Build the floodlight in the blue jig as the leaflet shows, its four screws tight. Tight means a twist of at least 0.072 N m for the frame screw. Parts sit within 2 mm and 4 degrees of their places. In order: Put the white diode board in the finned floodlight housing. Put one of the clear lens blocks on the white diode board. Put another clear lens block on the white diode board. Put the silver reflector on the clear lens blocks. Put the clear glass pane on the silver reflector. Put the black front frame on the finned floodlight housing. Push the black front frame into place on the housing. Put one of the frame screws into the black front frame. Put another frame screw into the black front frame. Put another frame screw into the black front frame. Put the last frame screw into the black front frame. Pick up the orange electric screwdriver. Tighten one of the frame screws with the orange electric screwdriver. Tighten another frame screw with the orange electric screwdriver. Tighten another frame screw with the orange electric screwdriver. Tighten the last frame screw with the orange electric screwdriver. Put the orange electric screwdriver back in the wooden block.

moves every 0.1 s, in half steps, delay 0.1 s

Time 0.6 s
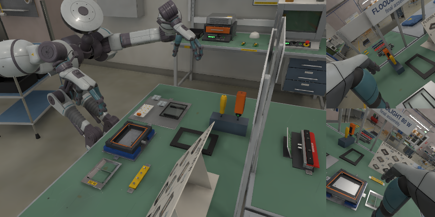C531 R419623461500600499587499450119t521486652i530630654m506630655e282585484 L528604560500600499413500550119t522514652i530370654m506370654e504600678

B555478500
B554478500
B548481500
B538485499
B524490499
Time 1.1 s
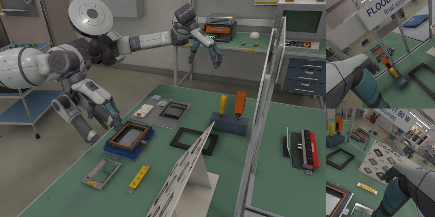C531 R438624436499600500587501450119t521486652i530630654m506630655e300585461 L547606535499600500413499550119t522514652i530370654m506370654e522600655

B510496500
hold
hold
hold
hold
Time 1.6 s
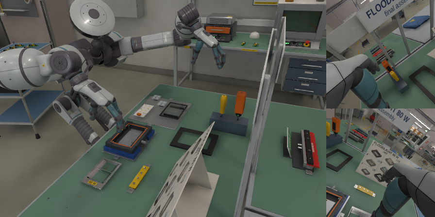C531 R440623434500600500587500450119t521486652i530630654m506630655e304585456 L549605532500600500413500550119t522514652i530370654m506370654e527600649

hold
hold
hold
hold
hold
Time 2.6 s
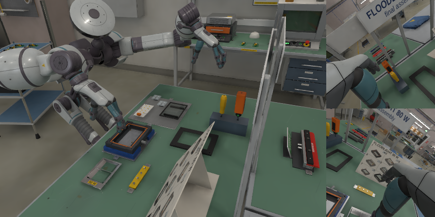C531 R441622433500600500587500450119t521486652i530630654m506630655e304584456 L550603532499600500413499550119t522514652i530370654m506370654e527601648

R498460499e498454505 L500460500e496488485
R498454499e498450505 L499456502e495486482
R500448500e498446505 L500450500e495478482
R500450500e498446505 L500450500e493472486
R500458500e498450505 L500456500501500498500e493472490
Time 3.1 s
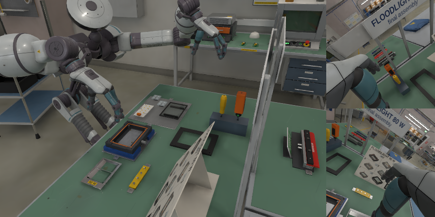C531 R440610433500600500587500450119t521486652i530630654m506630655e304572457 L549591532499600500413500550119t522514652i530370654m506370654e526598644

R500460500e498454505 L500458500e495474491
R500464500e496458505 L500464500e494476493
R500460500499500497500e496458505 L500464500e494474493
R502460501e497454503 L500460500e494470495
R500458500e498450504 L500456500e494466495
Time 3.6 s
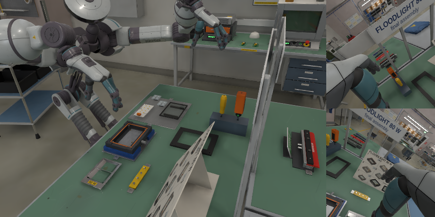C531 R441599433501600499587499450119t521486652i530630654m506630655e304559458 L549580532500600500413500550119t522514652i530370654m506370654e524590641

R500454500e500446504 L500454500498500499500e494464495
R500452500e499446506 L500454500e493464492
R499458502e500450504 L500456500e493466492
R500456500e498450504 L500456500e493464492
R500454500e498446505 L500454500e492462494
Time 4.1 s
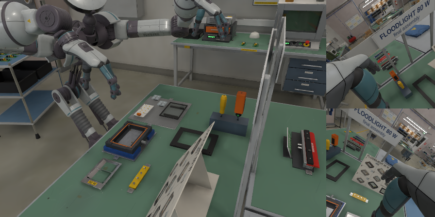C531 R440587433501600499587499450119t521486652i530630654m506630655e303545460 L549568532500600499413501550119t522514652i530370654m506370654e522581639

R500454500e499444506 L499452502e490460493
R497456501e498444505 L497456501e489462495
R498454499e497442507 L498454499e489460495
R500456500e499444508 L498458499e489462495
R500464500e499450506 L500464500e488466497
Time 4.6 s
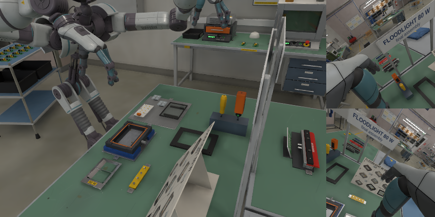C531 R440575433501600499587499450119t521486652i530630654m506630655e303530461 L549556532500600499413501550119t522514652i530370654m506370654e520570638

R500462500e498448505 L502464501e486468496
R500458500e499440508 L502458501e483464494
R500460500e500436509 L500460500e481464494
R500470500e503438508 L500472500e480470495
R503482499e503442508 L501484498e479478497
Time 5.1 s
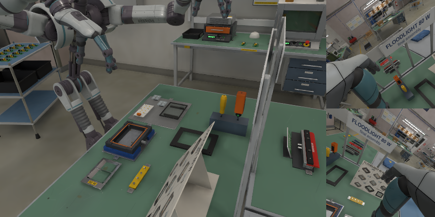C531 R440565433501600499587499450119t521486652i530630654m506630655e303515463 L549545532500600499413501550119t522514652i530370654m506370654e516561636

R503494499500500500500e505462504 L503496497502500501500e484492493
R503504497501500503500e504488500 L506508496e491508490
R502508496e503504497 L503512497
L501498498
hold
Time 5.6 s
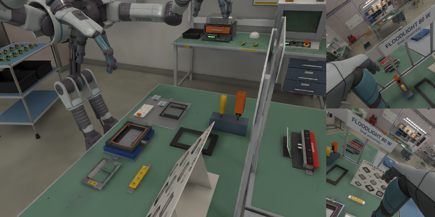C531 R441565432499600500587501450119t521486652i530630654m506630655e305507464 L550547531499600500413499550119t522514652i530370654m506370654e512561635

L497492503
R498496504
Ri499500500m500492500
Ri496500500m500468494
Ri493500499m501439471
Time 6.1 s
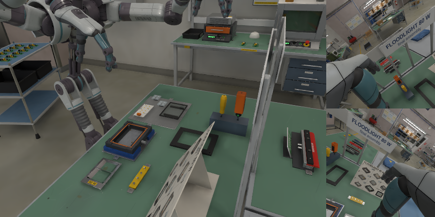C531 R441564433499600500587501450119t521486652i529630654m506624654e304507464 L550546532500600500413500550119t522514652i530370654m506370654e512560635

Ri493500499m502438446
Rm502463453
hold
Rm501497491
Rm501499494
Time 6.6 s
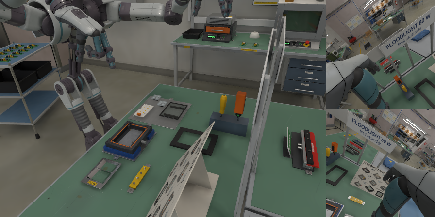C531 R441564433499600500587500450086t521486652i521629653m508555599e304507464 L550545532500600500413500550119t522514652i530370654m506370654e512560635

hold
hold
Rm500500499
hold
Li499500500m500506500
Li496500500m500535495
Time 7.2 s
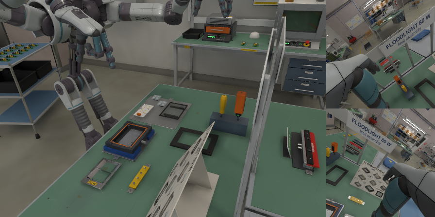C531 R441564433499600500587500450086t521486652i521629653m509554593e304507464 L550545532500600500413500550119t522514652i530370654m506370654e512560635

Li494500499m501565470
Li494500499m502561449
Li496500499m503534449
Lm502511470
hold
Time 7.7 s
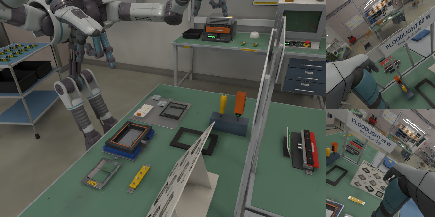C531 R441564433499600500587500450086t521486652i521629653m509554593e304507464 L550545532500600500413500550086t522514652i522371653m508444600e512560635

Lm500501496
hold
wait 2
R501510498500506500500t500501500i500493502 L488514503t500499500i499506502
R504524495500512500500t500504501i500489502 L475532506500498500500t500496501i499512502
R510542493500520500500t500507501i500487501 L460554511t500493501i500515501e503532532
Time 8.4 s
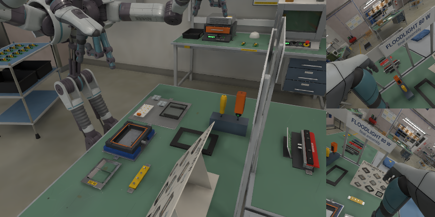C531 R441565433499600500586500449084t521487652i521628653m509554593e305506464 L549546532500600500413500550084t522513652i522372653m508446593e512560636

R513554490500526500500t500509501i500489500 L450568513t500491501i500513500e506528546
R516564489498530499500t500510501i500490500 L442580516500498500500t500490500i500510500e504540545
R514570489498532499500t500511500i500490500 L438586516t500489500i500510498e503540547
R515568487498532499500t500511500i500489494 L434586514499498502500t500489500i501510492e502530549
R515568487498532499500t500511500i501489489 L436584515t500489500i502510487e499534541
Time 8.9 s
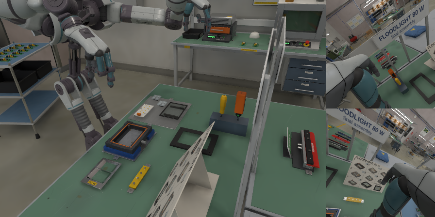C531 R444580430500600500571500430061t522500654i522608655m509554593e312502464 L535565535501600500413501548059t522499653i521394654m508446593e513570646

R515572487500534500500t500509498i502491484 L436586515499498502500t500491498i503509484e493548530
R515572487500534500500t501509492i503492487 L436588515t500490491i502509489e490554522
R516568488498534499500t502510484i502492492 L436584515500498500500t502489484i502509495e488550521
R514572489498532499500t502510482i502491497 L436588515502498501500t502490483i501509499
R514564489498530499500t501509488i501490500 L436584515t501491489i500505500
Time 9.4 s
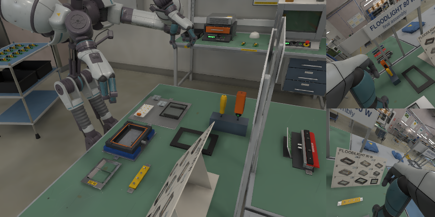C531 R448598427500600500547500412034t523518645i525590636m509554593e329498462 L518588539501600499412501547032t523481644i525411635m508446593e512582655

R514558489498528499500t500509495i501490500 L434584514500498500500t500491495i500503500
R510548491500522500500t500509499i501495500 L434586514t500491499
R507532494500516500500t500507500i501495500 L436586515t500500501i501505498m500500499e485548515
R502514496t500506500 L435586517502498501500t500501500i500501500m500500501e483546514
R500504500t500507500 L435584517t500499499i500499500m500500501e480548511
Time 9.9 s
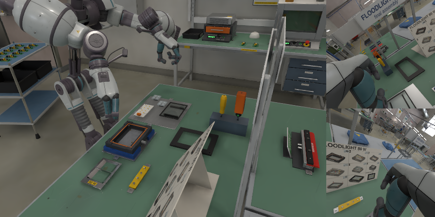C531 R451612424500600500526500403014t524532634i527578635m509554593e343500461 L501611543502600499411502545016t524469634i526418635m508446593e507597659

R500498500t500499499i500498499 L434582514500498500500t500496498i500502500m500500499e478550510
Rt501505497i501492496m500500497 L434586514t501490497i501509497m500500496e476552509
Rt500501500i499500500m499500500 L436586515500498500500t500498500i500499500m500500499e474552508
Rt500503501m500500501 L436586515500496500500t500501501m500500502e473552506
Rt500499501i500503502 L436586515i499494502e473550506
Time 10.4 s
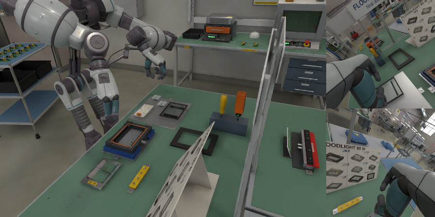C531 R451613424500600500525499403004t525539632i527572633m508554592e344500461 L483633547502600499410502544008t524463632i527423633m509446591e501610662

Rt500506497i501495497m500500498 L436586515500498500500m500500501e471550507
Rt500502500i500501500m500501500 L436586515e468550508
Rm500500501 L436586515500498500500e466550507
Rm500500501 L441584513e467548505
L451578511e469542506
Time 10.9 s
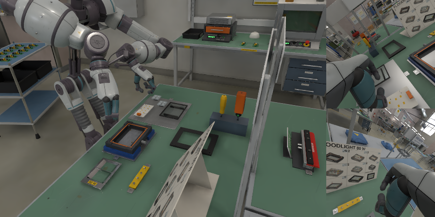C531 R451613424500600500525499403004t524541633i527575635m509555593e344500461 L466656551502600499409503541014t524466633i526417635m509446593e493624664

L471564507e476530509
L488548503e484516511
L497526501e492506507
Le498502504
hold
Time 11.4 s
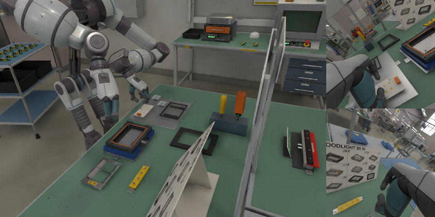C531 R451613424500600499525499403004t525541633i527576635m509554593e344500461 L459671553503600499409503541014t524466633i526417635m509446593e488631666

hold
L498508486500498500500
L494518469
L491528452
L490532445e487516450
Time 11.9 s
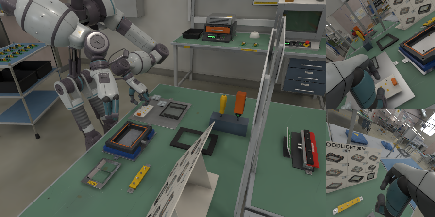C531 R451613424500600499525499403004t525541633i527576635m509554593e344500461 L458674549502600499409502540014t524466633i526417635m509446593e487632663

L491538457e488514464
L495536476e489512484
L497530492e492510499
L500522500t500499500i500502500e494506504
L500512500e496502505
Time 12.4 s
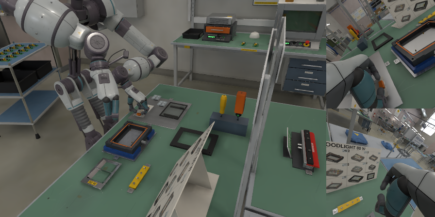C531 R451613424500600499525499403004t525541633i527576635m509554593e344500461 L457683541502600500409502540014t524466633i526417635m509446593e483636655

L500506500t501494498i501505498m500500497e498500504
Lt500498500i500501500m500499500
Lt500498499i500503499m500500499
Lt500495499i501506498m500500497
Lt501488495i502513494
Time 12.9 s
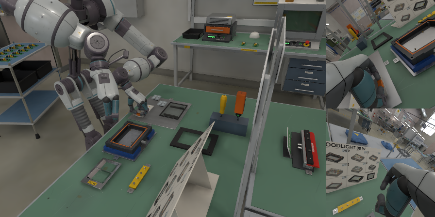C531 R451613424500600500525499403004t525541633i527576635m509554593e344500461 L457684541502600499409503540009t524463632i526421635m509445591e483636656

Lt502481492i503518491m500500496
Lt502481491m500500496
Lt503479490i504520490m500500496
Lt503479490m500500496
Lm500500496
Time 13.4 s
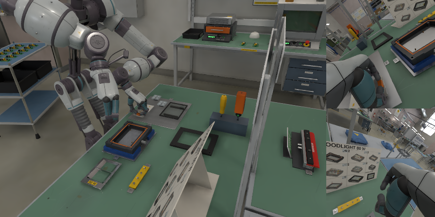C531 R451613424500600499525499403004t525541633i527576635m509554593e344500461 L457684541502600499409503540007t524462633i527423635m509445585e483636656

Li503520489m500500496
hold
L500500500t503478489m500499497
L500492500
L500480500
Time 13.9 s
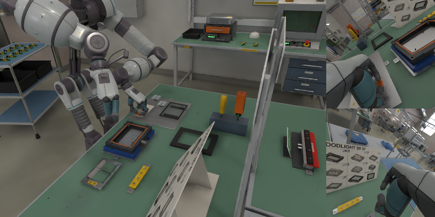C531 R451613424500600500525499403004t525541633i527576635m509554593e344500461 L457684541502600499409502541007t524462633i527423635m509445579e483636656

L500460496
L497446488e511486474
L494438469e510484454
L492440448499500502500e505486434
L488454424e494492416
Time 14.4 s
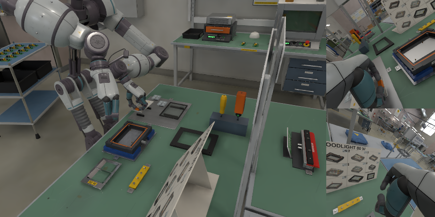C531 R451613424500600499525499403004t525541633i527576635m509554593e344500461 L456671536502600498409503540007t524461633i527423635m509444578e485634650

L484470408501500503500e484494403
L482482398e478494398
L481492395499500502500e473494403
L481498395e469494407
L482498393499500502500e466490410
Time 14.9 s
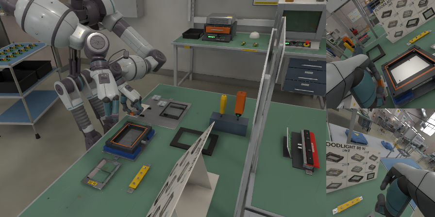C531 R451613424500600499525499403004t525541633i527576635m509554593e344500461 L452666511500600499408500540007t524461633i527423635m509444578e481632626

L482500393498500504500e463488411
L482500393e461486415
L482504393497500501500e473466413
L482506398497500501500e491436413
L486512413e501424424
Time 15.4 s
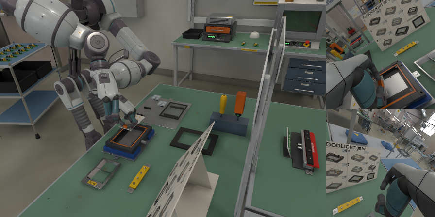C531 R451613424500600499525499403004t525541633i527576635m509554593e344500461 L447666483497600499408498540007t524461633i527423635m509444578e472627601

L491518432497500501500e503434440
L496524461e499466467
L499524482e498494490
L500522496e497506503
L500520500
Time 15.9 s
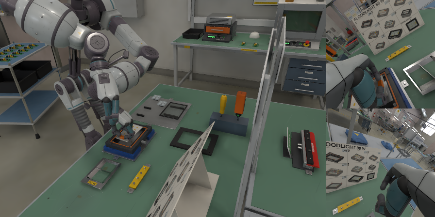C531 R451613424500600500525499403004t525541633i527576635m509554593e344500461 L445671470497600499408497540007t524461633i527423635m509444578e471614587

L502512501
hold
L502500501
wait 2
L499506502502498501500
L498514504504494500500
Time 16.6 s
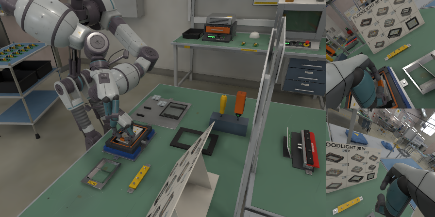C531 R451613424500600500525499403004t525541633i527576635m509554593e344500461 L445674470496600498408498540007t524461633i527423635m509444578e470615588

L498516504505494498500
L498512504503496497500
L499510502
L499510502
hold
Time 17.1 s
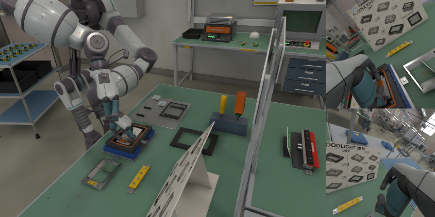C531 R451613424500600500525499403004t525541633i527576635m509554593e344500461 L445677471497600501407497536007t524461633i527423635m509444578e468617587

hold
hold
hold
L502502501503498499500
hold
L501504498
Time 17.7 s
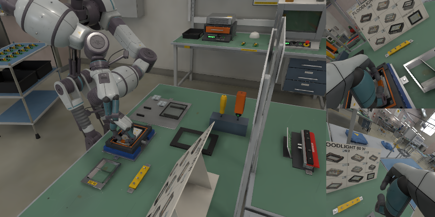C531 R451613424500600499525499403004t525541633i527576635m509554593e344500461 L445678471498600502407497536007t524461633i527423635m509444578e467617586

L501506498
L500506500
L499506502
L500506500
L500498500
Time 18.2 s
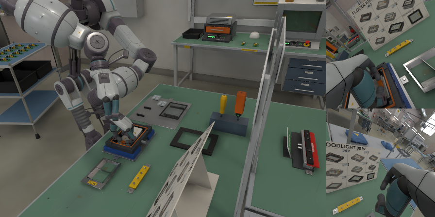C531 R451613424500600499525499403004t525541633i527576635m509554593e344500461 L445679471498600502407498536007t524462633i527423635m509444578e467617586

hold
hold
hold
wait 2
L500496500
L500494500
